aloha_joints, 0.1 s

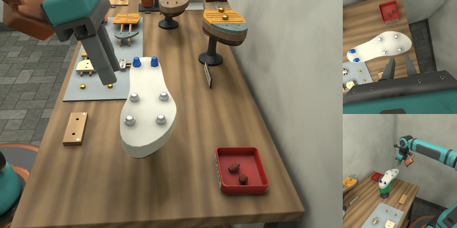R joints 20 -19 110 0 72 163, 499 -159 1031, 26 -10 -96, -6 -99 9, 27. Camera 561 -528 1263, 6 75 -66, 100 -7 1
[0.346, -0.325, 1.927, -0.004, 1.255, 2.848, 0.25]

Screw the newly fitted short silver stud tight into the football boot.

[0.344, -0.357, 1.940, -0.007, 1.206, 2.850, 0.25]
